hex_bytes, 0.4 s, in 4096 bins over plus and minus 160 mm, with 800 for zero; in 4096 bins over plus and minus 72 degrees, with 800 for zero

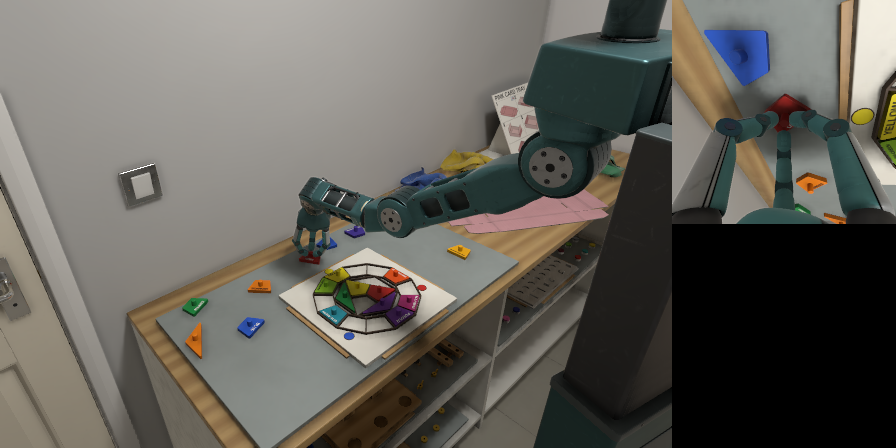R -97 737 1113, -14 99 8, -4 7 -100, 17, tips 0 -17 153, 14 8 153, -15 9 153. Base. Camera 785, -2 51 86, 100 4 0

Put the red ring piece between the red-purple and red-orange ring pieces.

80680383D800800800FFF8008438017C97E080283A7E6802800800800
